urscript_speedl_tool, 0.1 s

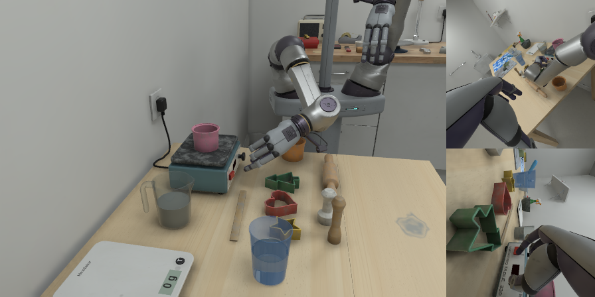R 67 450 892, -77 60 23, -41 -18 -90, 21, tips 16 21 137, 25 81 138, 5 36 98, -11 30 88. L 449 212 1140, 0 100 0, 41 0 91, 106, tips 17 12 136, 28 -115 137, 5 -116 138, -18 -116 134. Camera 514, -1 42 91, 100 2 0

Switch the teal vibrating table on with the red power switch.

speedl(in_tool([0.047, 0.039, 0.016, 0.05, 0.03, -0.06]), a=5) # right
rq_move(205) # right
set_thumb([0.000, 0.000, 0.000]) # right
set_index([0.000, 0.000, 0.000]) # right
set_middle([0.000, 0.000, 0.000]) # right
set_ring([0.000, 0.000, 0.000]) # right
speedl(in_tool([0.000, 0.000, 0.000, 0.00, 0.00, 0.00]), a=5) # left
rq_move(0) # left
set_thumb([0.000, 0.000, 0.000]) # left
set_index([0.000, 0.000, 0.000]) # left
set_middle([0.000, 0.000, 0.000]) # left
set_ring([0.000, 0.000, 0.000]) # left
